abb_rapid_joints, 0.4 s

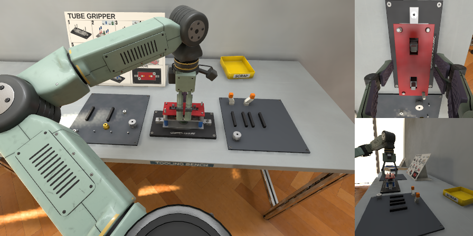R joints -58 106 72 115 68 99 31, 635 -17 943, 0 1 -100, -100 4 0, 73. Torso joints 591. Base. Camera 236 1 1320, 68 1 -73, 1 -100 0
MoveAbsJ [-58.3,106.3,71.9,114.8,67.6,99.1,31.4], vmax, fine, tool0;
g_MoveTo 73.1;
Set_torso [590.6];
Set_base [0.0,0.0,0.0];

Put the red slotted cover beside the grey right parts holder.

MoveAbsJ [-58.5,106.1,71.8,114.8,67.5,99.0,31.5], vmax, fine, tool0;
g_MoveTo 52.1;
